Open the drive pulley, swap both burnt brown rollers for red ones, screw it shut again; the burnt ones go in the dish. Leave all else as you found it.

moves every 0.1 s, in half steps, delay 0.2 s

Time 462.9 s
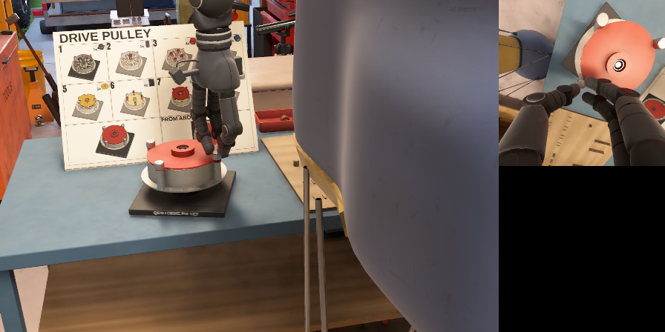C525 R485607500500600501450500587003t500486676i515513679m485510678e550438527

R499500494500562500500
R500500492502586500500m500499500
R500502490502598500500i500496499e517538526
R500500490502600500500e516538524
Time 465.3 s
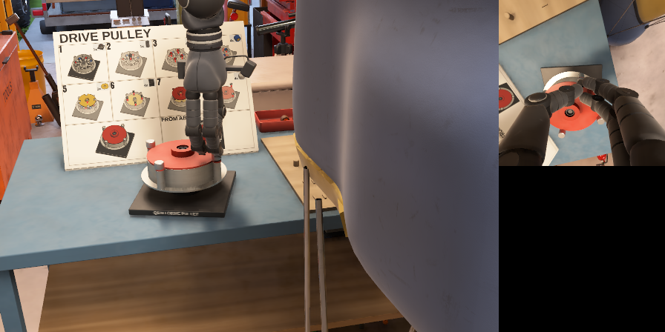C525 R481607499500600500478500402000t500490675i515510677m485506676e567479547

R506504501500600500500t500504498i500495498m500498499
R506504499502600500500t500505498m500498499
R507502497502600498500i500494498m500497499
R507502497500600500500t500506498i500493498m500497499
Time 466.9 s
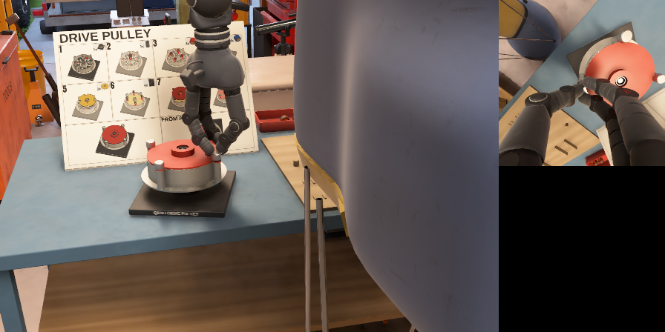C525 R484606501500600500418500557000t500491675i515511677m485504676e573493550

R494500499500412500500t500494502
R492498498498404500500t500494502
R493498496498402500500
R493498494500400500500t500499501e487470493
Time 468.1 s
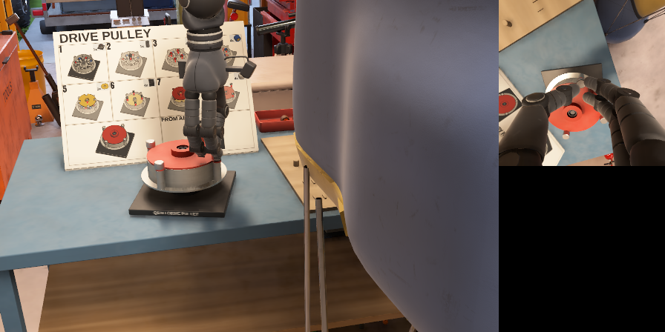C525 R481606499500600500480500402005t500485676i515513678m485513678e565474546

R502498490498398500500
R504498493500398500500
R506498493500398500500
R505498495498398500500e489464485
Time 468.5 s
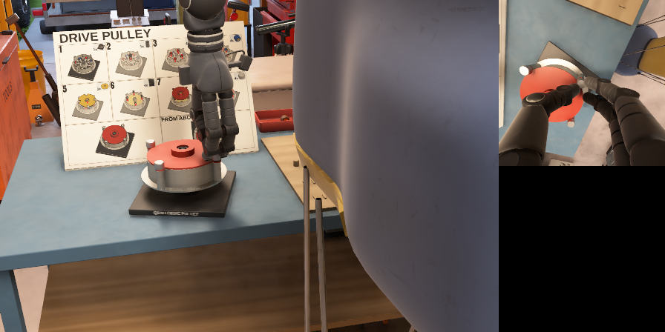C525 R481607497500600500553500415005t500486676i515513679m485513678e562466543

R505498495498398500500
R505498497500398500500
R506498499500398500500i500500499
R506498501498398500500e489462482
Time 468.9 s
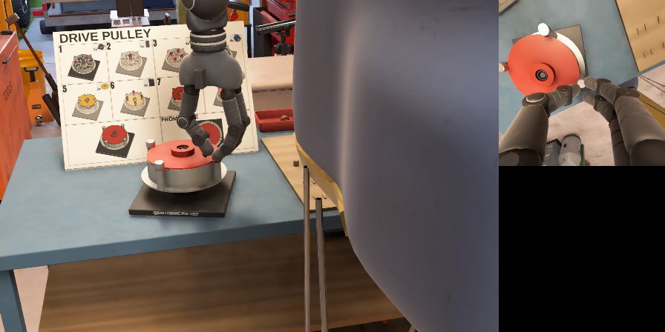C525 R483607497500600500597500474005t500486676i515513679m485513678e559458540

R506498501498398500500
R504498501500398500500
R504498501500398500500
R503498505500398498500e484466478
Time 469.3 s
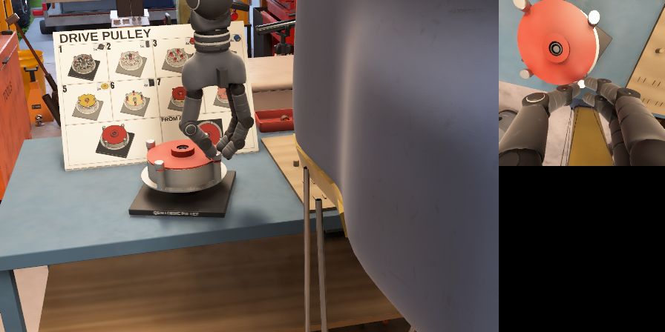C525 R484607497500600500588500547005t500486676i515513678m485513678e556450536

R501498504498398498500
R499498504498398500500e482466476
R499500504498398500500
R499500506500398500500
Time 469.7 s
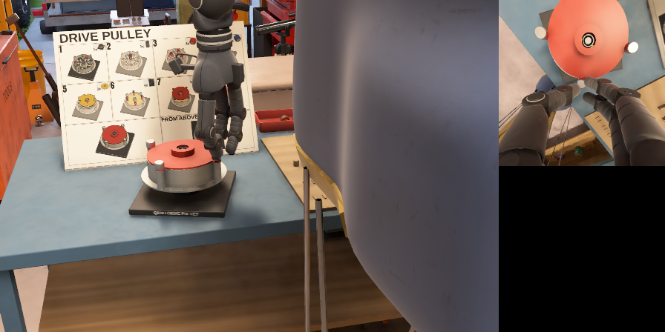C525 R485607498500600501532499595005t500486676i515513678m485513678e553443531

R497500504500404500500
R498498502500436500500
R498500500
hold
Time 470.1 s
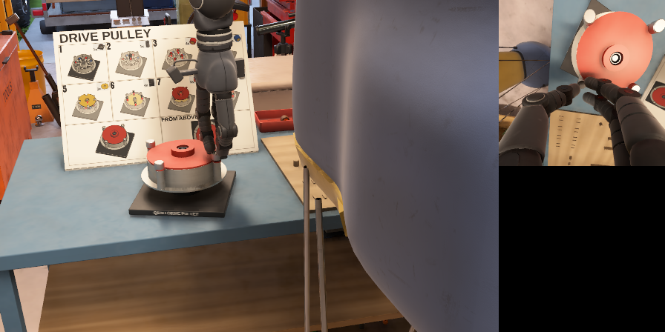C525 R485607499500600501460499591005t500486676i515513678m485513678e548436525

Ri500499500
Rt500499500i500501500m500497500
Rm500495500
R500500498500504500500e511518516
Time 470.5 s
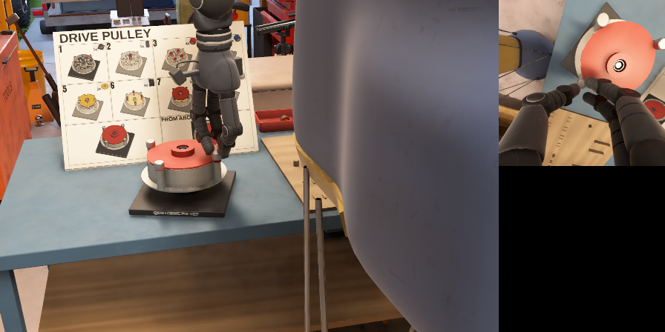C525 R485607500500600501450499587005t500486676i515513678m485513678e547435524

R501500496500518500500t500502499i500499500m500499499e524534531
R501500496500534500500t500505498i500496499m500499498
R501498494500558500500
R502498492502582500500m500499500
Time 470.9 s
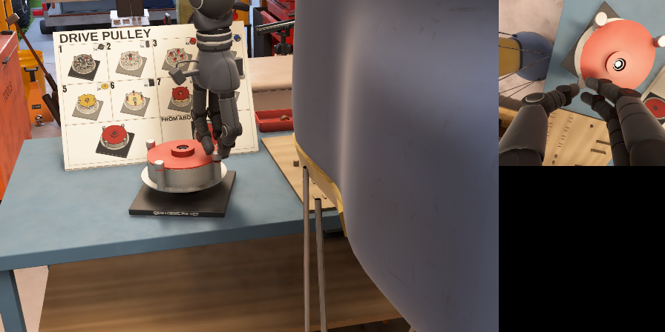C525 R485607500500600500455500589004t500485676i515514678m485508678e550438527

R500500490502596500500
R498500489500600500500
R498500489500600500500
R498500491502600500500
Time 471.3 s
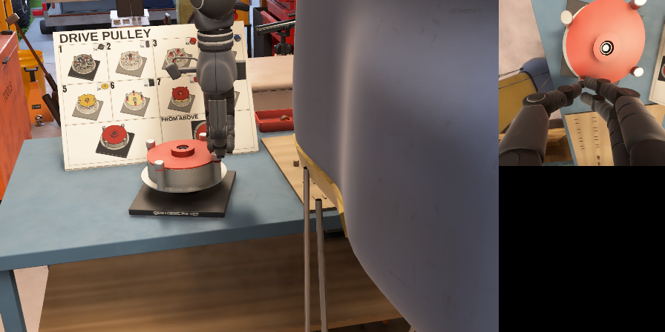C525 R485607499500600501508499600000t500489675i515511677m485508677e554444533

R496502489502600500500t500501500e509538518
R494502491500600500500
R493502493500598498500
R493502494500598498500i500499500
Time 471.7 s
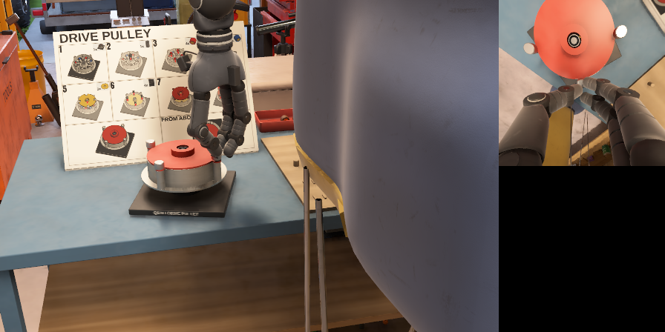C525 R485607497500600500573500569000t500490674i515511677m485507677e558453538

R491502496502600500500e507540514
R491502496502600500500m500499500e509536514
R492502498502600500500e509540514
R492502498502602500500e509544514
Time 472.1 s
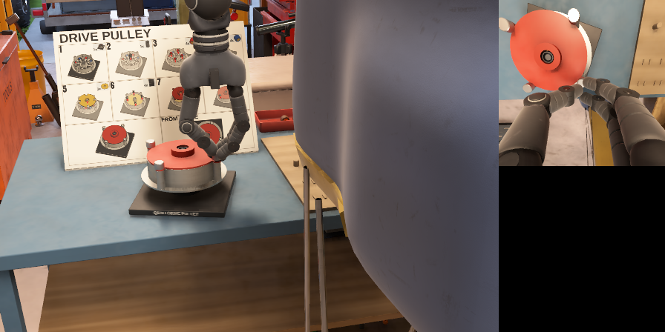C525 R483607497500600500600500503000t500491674i515510677m485507677e561461541

R492502500502600500500t500501500e508542512
R494502501500594500500t500502500i500498500m500499499e512540513
R495502503500590500500i500497499m500498499e505516505
R495502503500594500500t500503499
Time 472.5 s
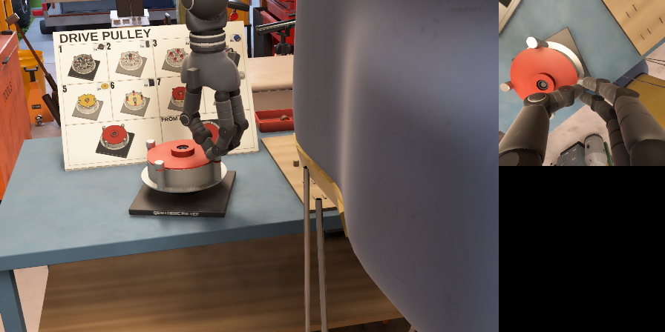C525 R482607497500600501576501435000t500491674i515510677m485507677e563468544

R497502504502600498500t500504499i500496499m500498499e505530507
R499502504502604500500t500504498m500497499
R499502504500604500500t500505498i500495498e514540511
R501502504500604500500t500506497m500497498
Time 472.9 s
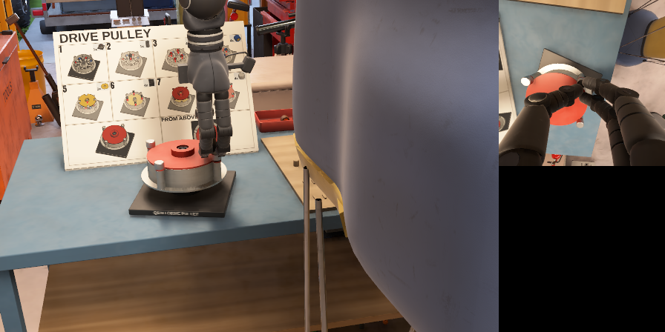C525 R481607498500600500516500401000t500491675i515510677m485506676e564473545

R503502505502602500500t500507497i500494497m500496498e514536509
R504502503502600500500
R504502501500598500500t500508496i500492497m500496498
R506502501500598500500e515536507
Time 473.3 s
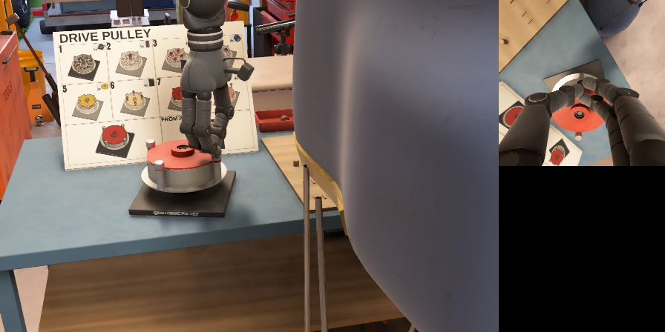C525 R481607500500600500444500417000t500491674i515510677m485504676e567480548

R506502499502600500500
R507502497502600498500e511532506
R507502497500600500500
R505502495500598500500
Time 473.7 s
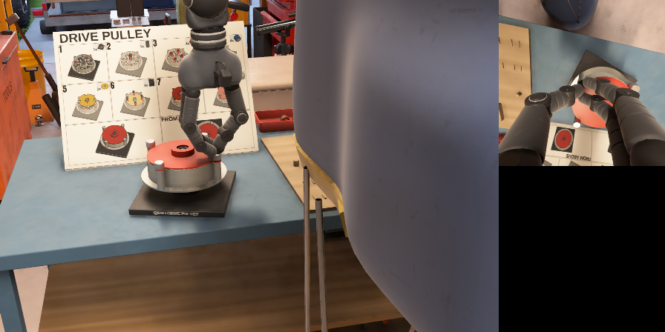C525 R482607501500600501403500476000t500492674i515511677m485504675e571487549

R505502495500598500500
R503502495500570498500e502514502
R501502494500530498500
hold
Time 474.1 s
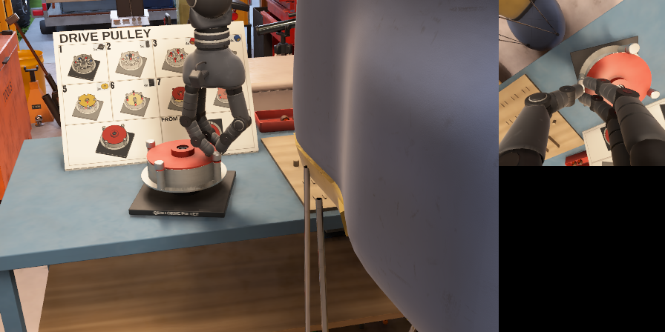C525 R484607501500600500412500547000t500492674i515511677m485504675e574494551

R499502496500500500500
hold
Rt500506497i500493497m500498499
R499500496500494498500t500501500i500497499m500503501e496482501
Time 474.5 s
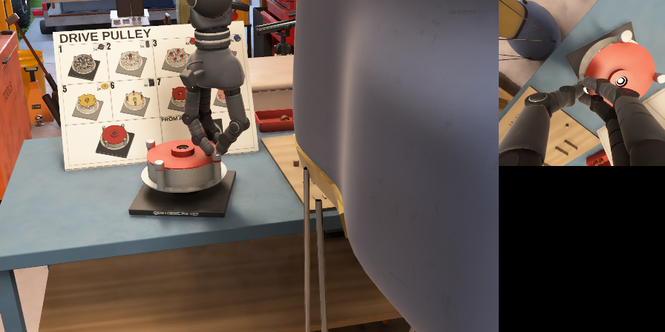C525 R484607501500600500419500559000t500492674i515511677m485504675e574494551

R498498498500478498500t500495502i500501501m500507502e491474496
R496498497500458500500t500494502i500502501m500508502
R495498497500434500500t500494502e493482496
R494498499500414500500t500496502m500503501
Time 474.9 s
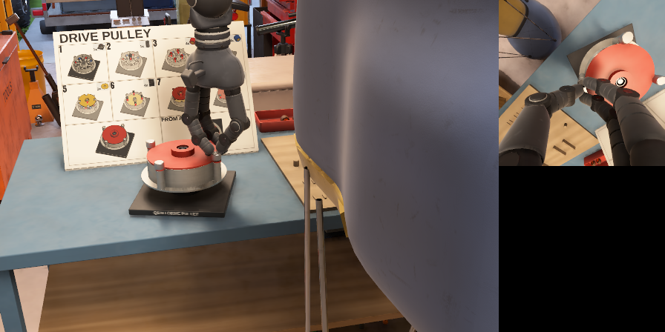C525 R484607501500600500416500553000t500491675i515511677m485507676e573491550

R492498498500404500500e487468493
R493500496500402500500t500500501e487470493
R491498494500402500500t500501499e487470493
R491498492498402500500t500501499e487472493
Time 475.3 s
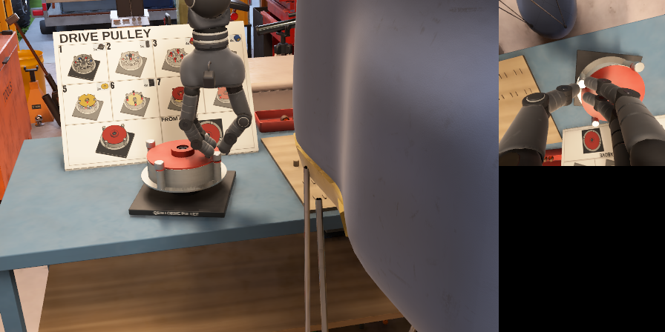C525 R483607501500600500400500499005t500485677i515513678m485513678e571485549

R493498493498400498500e487472493
R493496493500398500500e486470491
R496500491500398500500e487470491
R496498491498398500500e486466489
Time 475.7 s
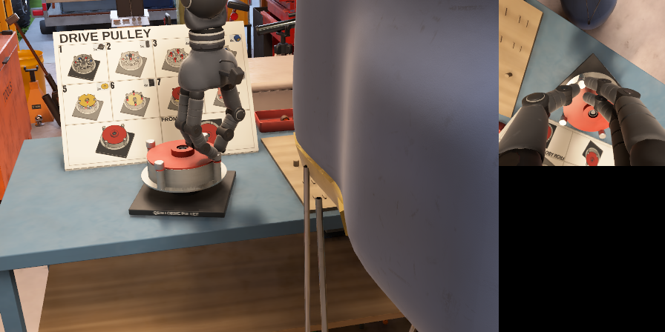C525 R482606500500600500427500432005t500485676i515513678m485513678e567478547

R498498489498398500500
R500496490500398500500
R502498490500398500500e484468487
R502498492500398500500e486464487
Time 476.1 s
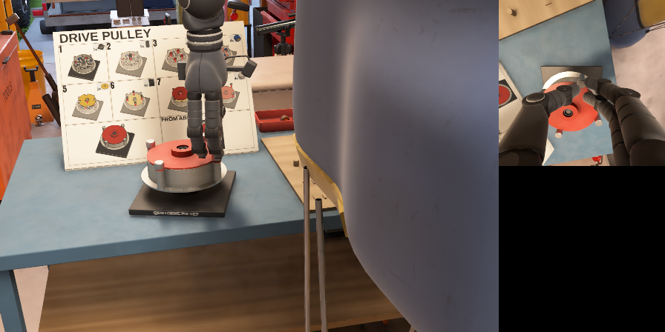C525 R481607499500600500493500400005t500486676i515513678m485513678e564471545

R502498492498398500500e490462488
R504498493498398500500
R507498493500398500500
R507498495500398500500
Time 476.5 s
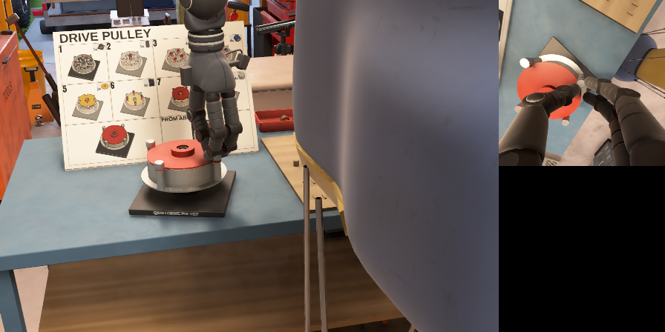C525 R482607497500600500563500423005t500486676i515513678m485513678e560463542

R507498497498398498500e487464483
R505498497498398498500
R506498499500398500500e487462481
R506498501498398500500
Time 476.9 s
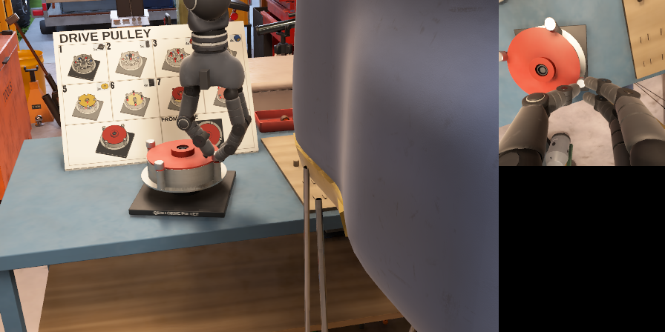C525 R483607496500600500599500487005t500486676i515513678m485513678e558455538

R505496503498398500500
R504498503498398500500e486466479
R504498503500398500500
R504498503500398500500
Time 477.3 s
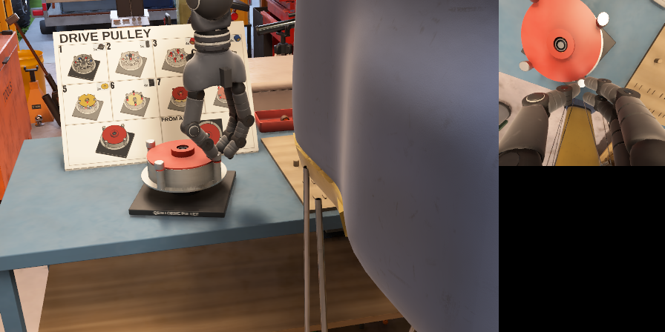C525 R485607497500600500581499558005t500486676i515513678m485513678e555447534

R501498504498398500500e483466474
R499498506498398500500
R497500505500398500500i500499500
R495500505500398500500
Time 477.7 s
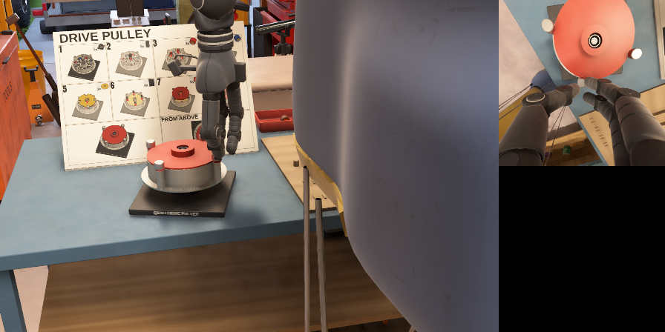C525 R485607498500600500519500598005t500486676i515513678m485513678e551439528

R498500502500424498500
R498498500500464498500
hold
R500500498
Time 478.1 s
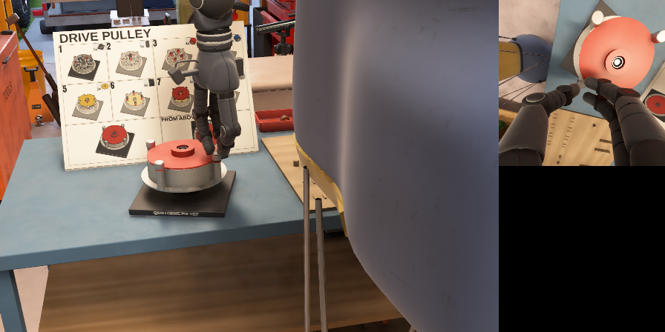C525 R485607500500600501453499588005t500486676i515513678m485513678e546433522

hold
hold
R501498496500502500500m500495500e508510512
R501500496500506500500e518522524
